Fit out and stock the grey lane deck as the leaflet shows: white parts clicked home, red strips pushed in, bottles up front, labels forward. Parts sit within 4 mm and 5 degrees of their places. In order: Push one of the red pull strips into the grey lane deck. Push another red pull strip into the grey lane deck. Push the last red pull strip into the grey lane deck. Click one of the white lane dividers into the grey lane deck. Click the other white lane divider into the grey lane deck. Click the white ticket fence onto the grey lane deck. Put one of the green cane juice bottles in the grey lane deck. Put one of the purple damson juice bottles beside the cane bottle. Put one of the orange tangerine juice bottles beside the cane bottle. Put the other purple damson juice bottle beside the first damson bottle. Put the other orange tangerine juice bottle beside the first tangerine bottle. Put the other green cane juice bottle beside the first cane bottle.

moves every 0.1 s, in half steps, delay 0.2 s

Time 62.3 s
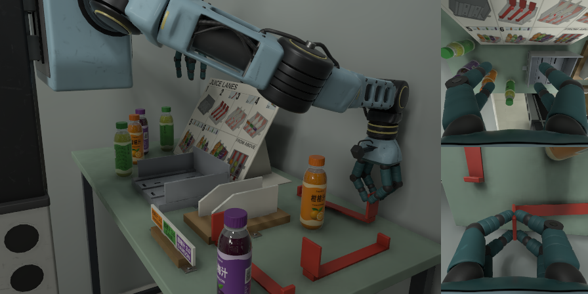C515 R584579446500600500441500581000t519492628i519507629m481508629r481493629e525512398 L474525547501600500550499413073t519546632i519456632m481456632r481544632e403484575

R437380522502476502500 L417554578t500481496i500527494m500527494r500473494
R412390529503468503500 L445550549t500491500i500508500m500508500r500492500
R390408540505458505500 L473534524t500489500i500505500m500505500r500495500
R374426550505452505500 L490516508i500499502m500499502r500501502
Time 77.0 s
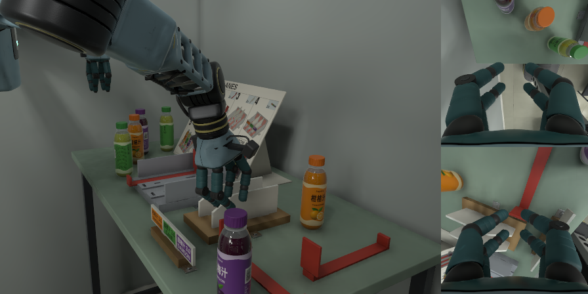C515 R503569417522597513441524423017t519483631i519517631m481517631r481483631e464489343 L404537554500600500550500413030t519523631i519477631m481477631r481523631e327484555

R500454500477404509500
R500458500482416510500
R500468500486430509500
R500480500489448506500
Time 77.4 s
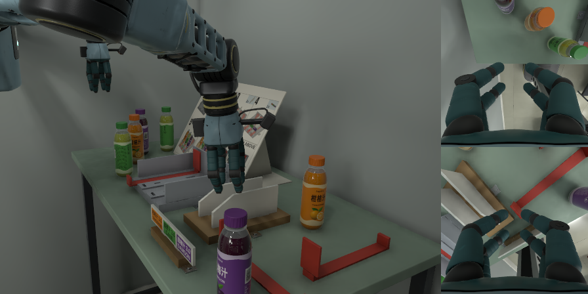C515 R503561417512599507491508401018t519483631i519517631m481517631r481483631e466487346 L404537554500600500550500413030t519523631i519477631m481477631r481523631e327484555

R498492500493458506500
R498508498493460506500
R498518500493456508500
R498528500495460507500
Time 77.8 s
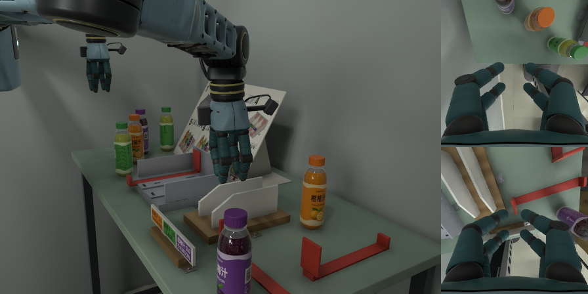C515 R503557417506600503524502403018t519483631i519517631m481517631r481483631e468487348 L404537554500600500550500413030t519523631i519477631m481477631r481523631e327484555

R498530500497468505500
R498522498498482502500
R498512498
hold
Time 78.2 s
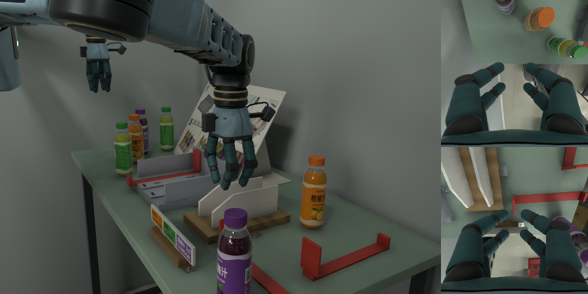C515 R503561417500600500548500412018t519483631i519517631m481517631r481483631e470488350 L404537554500600500550500413030t519523631i519477631m481477631r481523631e327484555

R500500498
hold
hold
R498520500
R498546500e509506514
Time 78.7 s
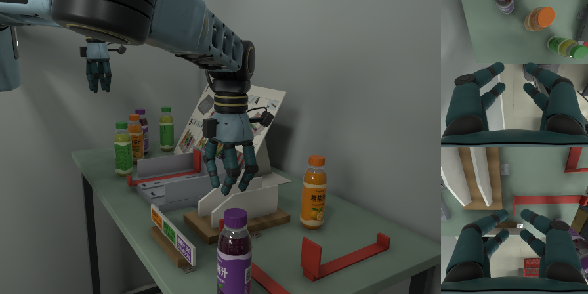C515 R503563417500600500551500414018t519483631i519517631m481517631r481483631e470488351 L404537554500600500550500413030t519523631i519477631m481477631r481523631e327484555

R498578502
R498596502
R498588500
R498568498
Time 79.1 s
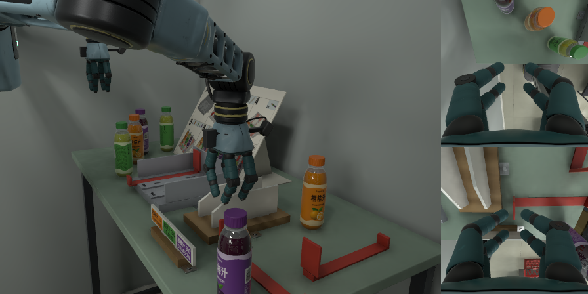C515 R503569418500600500551500414018t519483631i519517631m481517631r481483631e471489353 L404537554501600500550500413030t519523631i519477631m481477631r481523631e327484555

R498538498
hold
hold
hold
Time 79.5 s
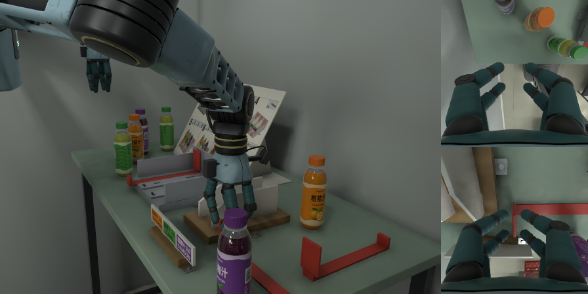C515 R503582418500600500551500414018t519483631i519517631m481517631r481483631e473493356 L404537554500600500550500413030t519523631i519477631m481477631r481523631e327484555

hold
hold
hold
R498500500
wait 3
Rt500501499i500498499m500498499r500502499
R498498498500498500500t500507497i500490496m500490496r500510496
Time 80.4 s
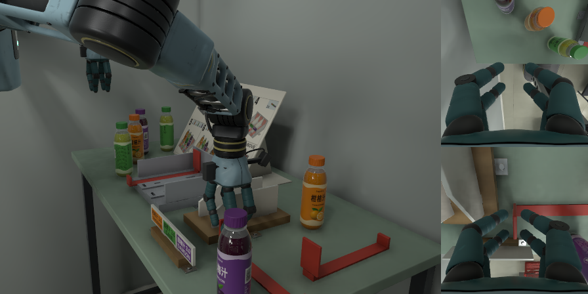C515 R503583418500600500551500414018t519483631i519517631m481517631r481483631e473494356 L404537554500600500550500413030t519523631i519477631m481477631r481523631e327484555

Rt500505500i500495500m500495500r500505500
Ri500497501r500503501
Rt500502502i500499502m500499502r500501502
Rt500504501i500497501m500497501r500503501
Rt500505500i500495500m500495500r500505500
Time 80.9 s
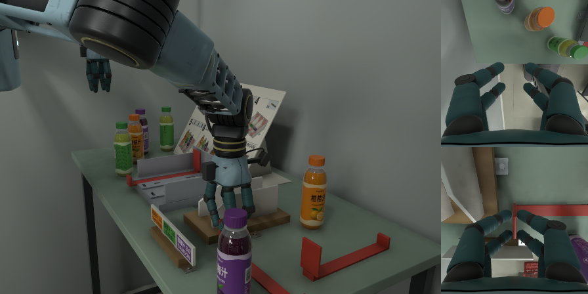C515 R503583418500600500552500414007t519488630i519511630m481511630r481489630e473493356 L404537554500600500550500413030t519523631i519477631m481477631r481523631e327484555

Rt500502500i500494500m500495500r500506500
Rt500512494i500483492m500484492r500516492
R500500498t500525484i500465475m500465475r500535475
Rt500535472i500454454m500454454r500546454
Rt500535472i500454452m500454453r500545453
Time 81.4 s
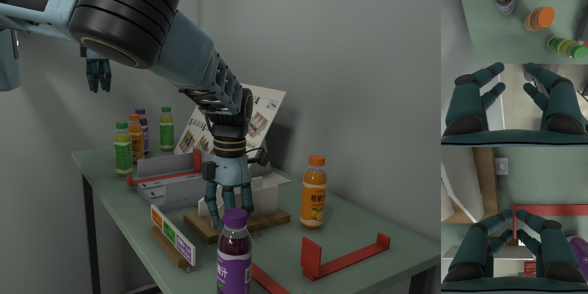C515 R503582418500600500552500414003t519491632i519509632m481510632r481491632e473493356 L404537554500600500550500413030t519523631i519477631m481477631r481523631e327484555

Rt500534473
hold
R498490498t500533474
R498480500
R498458500
R497434505
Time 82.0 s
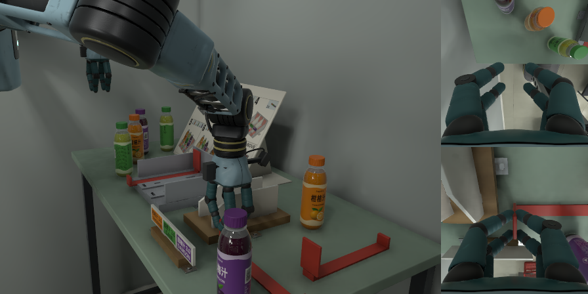C515 R503582418500600500552500414000t519493630i519508631m481508631r481493631e473493356 L404537554500600500550500413030t519523631i519477631m481477631r481523631e327484555

R494404522
R487386544
R480386578500506500500e525466538
R472400606500516502500e537472568
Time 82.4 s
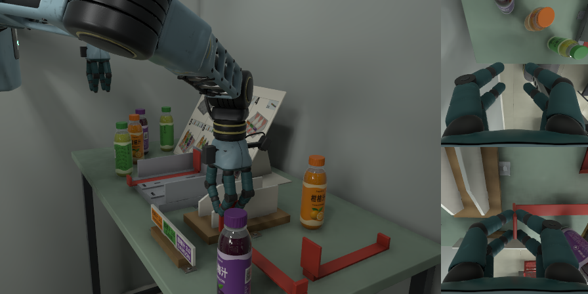C515 R503575418500600500552500414000t519493630i519508631m481508631r481493631e472491354 L404537554500600500550500413030t519523631i519477631m481477631r481523631e327484555

R467426628503540505500
R462448637504564507500
R460470638506584509500
R462484637506596511500
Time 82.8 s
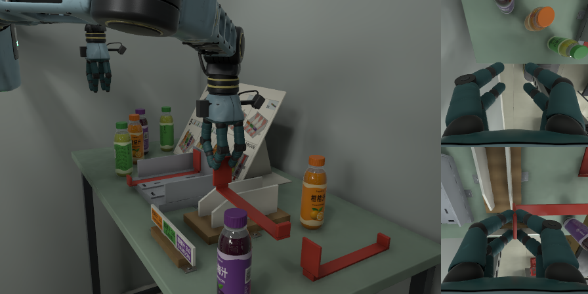C515 R499556435500600501544501410000t519493630i519508631m481508631r481493631e477486362 L404537554500600500550500413030t519523631i519477631m481477631r481523631e327484555

R462494635507600513500
R464502635507602513500
R464510635505602513500e502514614
R465520632503600516500e496514613 Le502500502
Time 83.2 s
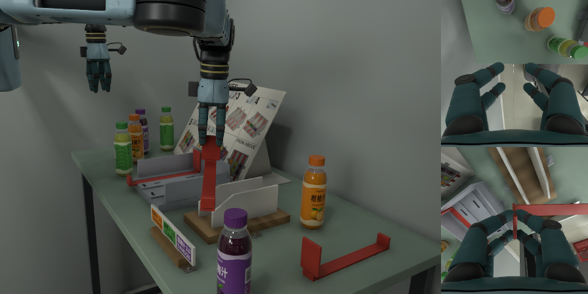C515 R494552455496600504500504400000t519493630i519508631m481508631r481493631e482487381 L404537554500600500550500413030t519523631i519477631m481477631r481523631e327484555

R465530622503596516500
R469544611503588516500
R475562591503572512500
R480578570500554510500
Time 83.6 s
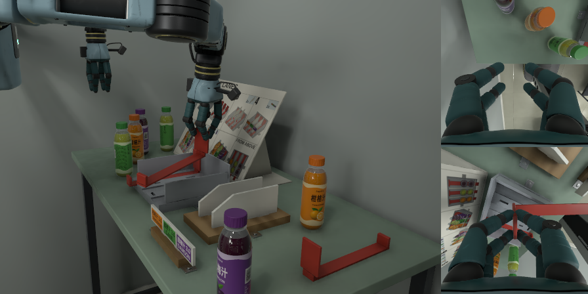C515 R487555481490599510439502421000t519493630i519508631m481508631r481493631e482489400 L404537555500600500550500413030t519523631i519477631m481477631r481523631e327484555

R489580541501532506500
R494568520502516502500
R499544504t500532475i500454451m500454452r500544454
hold
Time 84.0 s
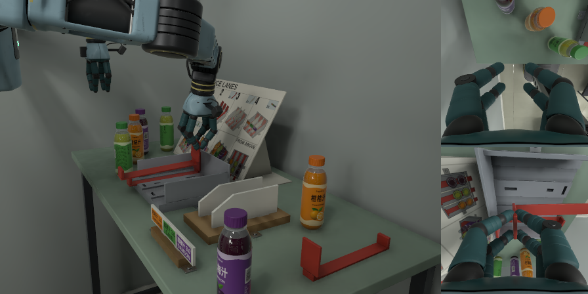C515 R483566495488598514415497448000t519493630i519508631m481508631r481493631e478496413 L404537555500600500550500413030t519523631i519477631m481477631r481523631e327484555

hold
hold
R499500496500500500500
hold
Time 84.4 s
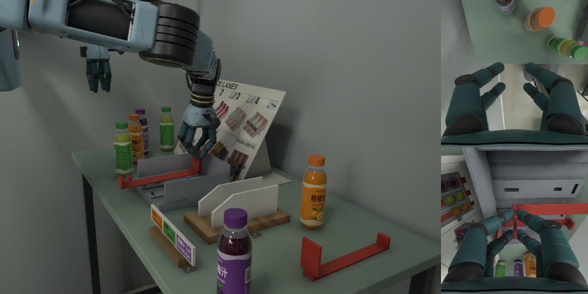C515 R483571496488598515414498450000t519493630i519508631m481508631r481493631e477499415 L404537554500600500550500413030t519523631i519477631m481477631r481523631e327484555

R501508496500500502500
R502522498501500504500
R503530497
R502530498
R503520495
